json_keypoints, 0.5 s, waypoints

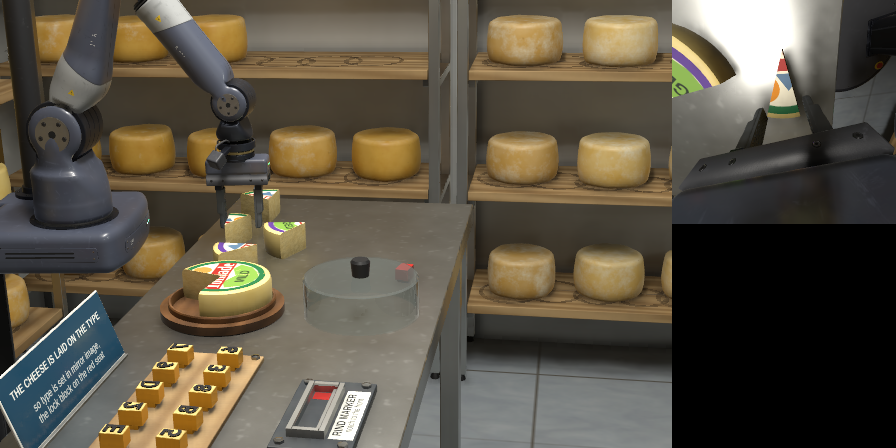R 382 -33 33, 0 0 -100, -100 -1 0, 53. Base. Camera 707 -1968 655, -7 95 -31, 100 7 -3
{"arm": {"points": [381.0, -32.8, 153.1, 418.1, -32.3, 33.3, 345.1, -33.2, 32.9]}, "base": [0.0, 0.0, 0.000]}

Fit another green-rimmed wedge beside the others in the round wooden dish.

{"arm": {"points": [381.4, -32.4, 152.8, 408.5, -32.1, 32.9, 355.5, -32.8, 32.6]}}
